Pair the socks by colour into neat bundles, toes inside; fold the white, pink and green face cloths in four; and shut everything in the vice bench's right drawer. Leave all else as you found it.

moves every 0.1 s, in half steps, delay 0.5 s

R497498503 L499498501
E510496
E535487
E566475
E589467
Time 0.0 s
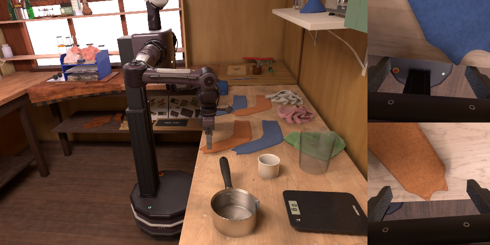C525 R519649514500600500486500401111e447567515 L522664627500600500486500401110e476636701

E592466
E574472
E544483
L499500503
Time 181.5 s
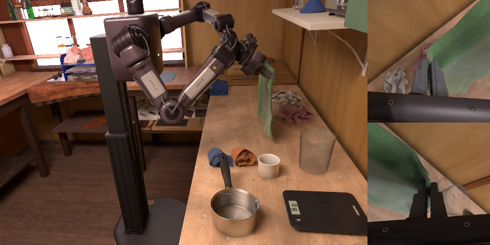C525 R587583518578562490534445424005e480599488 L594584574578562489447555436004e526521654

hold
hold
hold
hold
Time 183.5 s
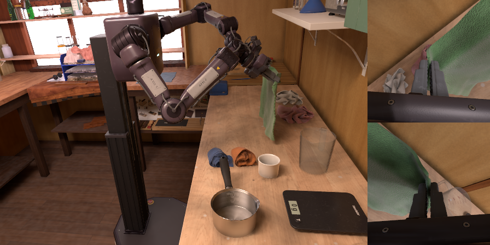C525 R592587517578561489533444424005e482597485 L599587574578562490447556436004e527522652

R466528505499500504500 L464528506501500504500e502506499
R466526503 L466528505501500504500
R464526504501500504500 L466526505501500504500
R464526504501500504500 L462528504
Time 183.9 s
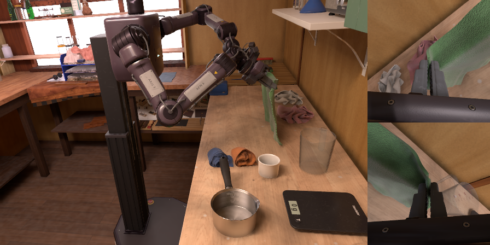C525 R587594518577562489534445424005e478597480 L595594574577563490447555436004e527525652

R464526504499500504500 L462526504501500504500
R464526504499498504500 L464526506
R464526504 L466526505501498504500
R464528504499500504500 L464526506501498504500e504508493
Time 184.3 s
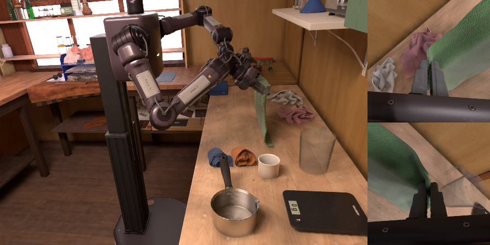C525 R580600519576564489535445424005e472597476 L588600575576565490445554436004e527526653

R464528504 L464526504501500504500
R466528503501500504500 L464526504501500504500
R466526503502500506500 L464528506501500504500
R464528504500500506500 L464528506501500504500
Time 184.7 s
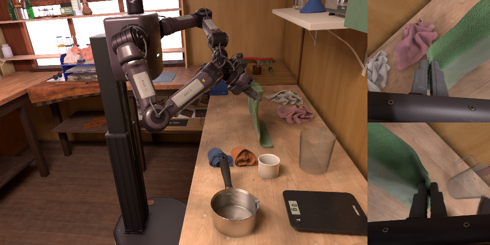C525 R572606520574567490538447424005e466598473 L580606576574567490444553436004e527530654

R464528504499500504500 L466528505500500506500
R466528503499500504500 L466528505500500506500
R466530505500500506500 L464528506501500504500e502508493
R464530506502500506500 L464528506501500504500
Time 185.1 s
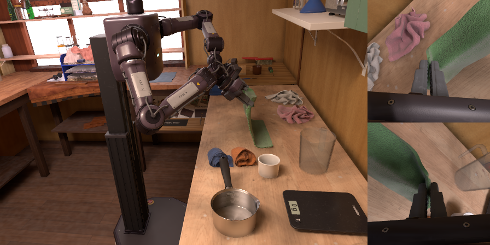C525 R564613521571569490539449423005e460597468 L572613577572569491442551437004e528533653

R464530504502500506500 L466528505502498506500
R466528503500500506500 L464530506502498508500
R466528505500500506500 L464528506500500506500
R466528505 L466528505500500506500
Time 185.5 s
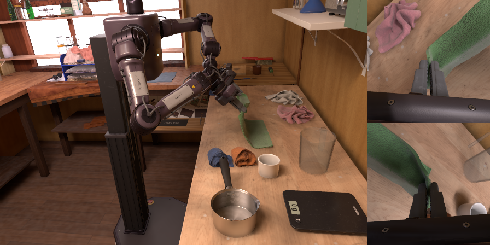C525 R557619522569572490541450423005e458594464 L565619578569572491440549437004e528535653

R474520505501500504500 L474520505501500504500
R484512502 L484512502
hold
R496502501498498501500
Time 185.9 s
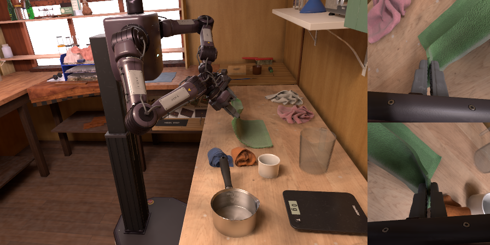C525 R549627523565575491543453423005e455591459 L557627579566575492438547437004e528540652

hold
hold
hold
hold
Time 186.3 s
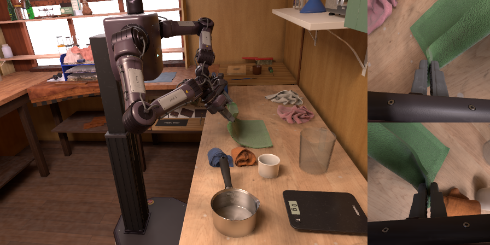C525 R546630523564576491544454423005e455589457 L553630580564576492437546437004e528542651

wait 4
R502500499501500502500 L502500499501500502500
R508502500 L506502500499500504500
R518508499502500506500 L516506498500500506500
R528510496500500508500 L524510497500500508500e502490499
R528514496501500510500 L528512496501500510500e503492495
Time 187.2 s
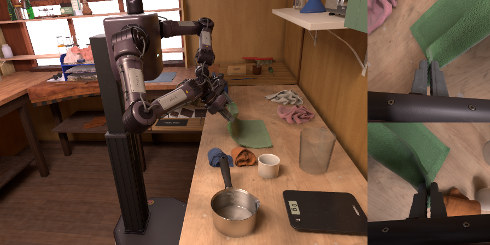C525 R546630523564576491544454423005e455589457 L554630580564576492437546437004e528542651

R530512496501500510500 L530512496501500510500e502494493
R528514496503500510500 L528514496501500510500
R528512494503500510500 L528512494501502512500
R528512494501500510500 L528512494501502512500
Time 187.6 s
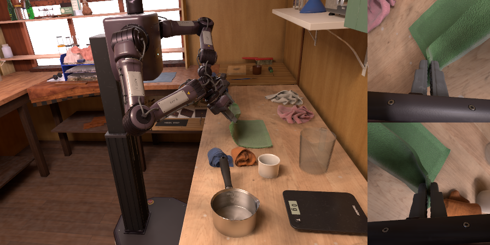C525 R550632523560579492546457423005e452597466 L557632579561579492436543437004e528541652

R528514494501500510500 L528512496501500510500
R529514494501500510500 L528516496501500510500
R528514494501500510500 L528516494503500510500
R528516494501500510500 L526516495503500512500
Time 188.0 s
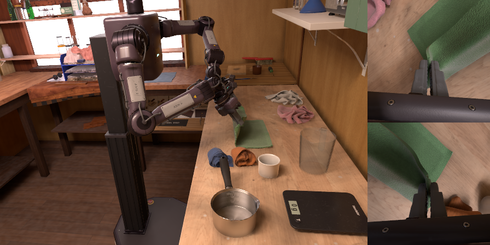C525 R556635522555583493549461422005e452603476 L564635578555583493432539437004e529540651

R528516494501500512500 L526516495501500512500
R526516495501500512500 L524516495501500512500
R524518495501500512500 L524518497501500512500
R523520494501500510500 L524520495501500510500e508504471
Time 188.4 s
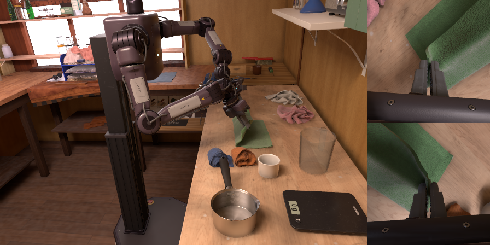C525 R563638521548588494552466422005e457607488 L570638577548588493429534438004e530541649

R524520495501500510500 L522520496501500510500
R522522496501500512500 L522520496501500512500
R520522497502500514500 L520524497502500514500
R519524495502500514500 L518526497504500513500
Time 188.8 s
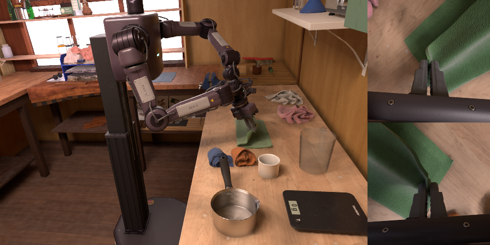C525 R570643519539592495555472421005e466607497 L577643576538592495426527439004e531543643

R520524497501500512500 L518524497503500512500
R517526495501500512500 L516524498501500512500
R513524496504500513500 L512526499502500514500
R510518497503500510500 L510520499501500510500
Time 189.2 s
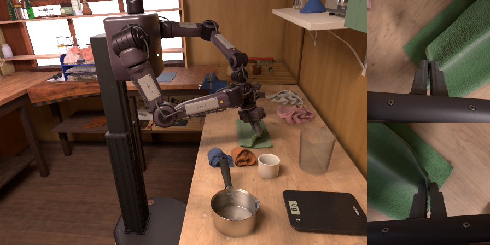C525 R575648519531595495557477421005e472605500 L582647575531595495424522439004e533544638

R504510499500500506500 L504512501500500506500
R500504500 L500502500501500502500
L496498501
hold
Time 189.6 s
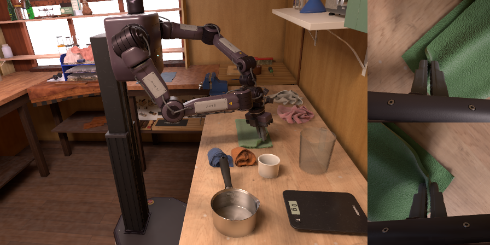C525 R580654518521598497559485421005e480602502 L587654574521598497422515439004e533548630

hold
hold
hold
L500500500
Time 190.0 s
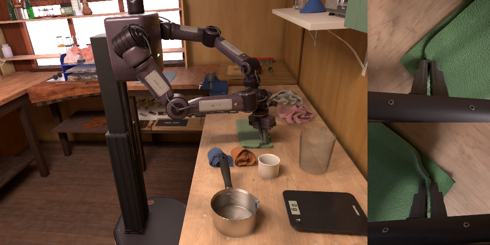C525 R581656518517599497559488421005e485599503 L588656574517599497422512439004e533551625

L502500499
hold
hold
R498498501500500500510 L498498501500500500510
R499498498502500499506 L501498504500500500506
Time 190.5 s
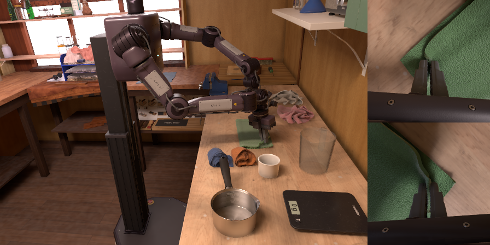C525 R581656518517598497559487421005e485599503 L588656574517599497422512439004e533551625

R500500494502500499516 L502500506500500500516
R502500493 L504500507
R504498493500500500516 L504498507500500500526
R504498493 L504498505
R502500493500500500526 L504498507500500500536
